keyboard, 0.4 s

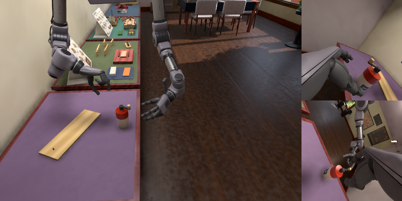R -232 489 781, 34 88 -33, 89 -19 41, 23, tips 15 20 124, 23 73 125, 5 43 74, -11 40 66, -27 37 59. L -38 604 770, -92 38 -5, -5 0 100, 91, tips 15 6 124, 25 -99 125, 5 -99 125, -11 -40 66, -27 -38 59. Base. Camera 706, 0 58 82, 100 1 0

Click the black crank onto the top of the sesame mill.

L> d1 r1
